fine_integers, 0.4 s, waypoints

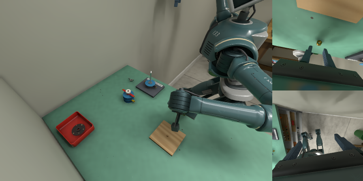R 373 -185 336, 0 0 -100, 0 -100 0, 110. L 175 432 43, -20 -57 -80, 94 -34 0, 36. Base. Camera 231 841 521, 30 -65 -70, -92 -39 -3
37317,-18515,33592,-31411,-1,-16,11000,17514,43228,4263,21892,15384,-7294,3649,0,0,0

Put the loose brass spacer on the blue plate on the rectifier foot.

37323,-18505,33580,-31413,-2,-14,11000,17665,42885,1723,22031,15216,-7360,3649,3,-14,-1
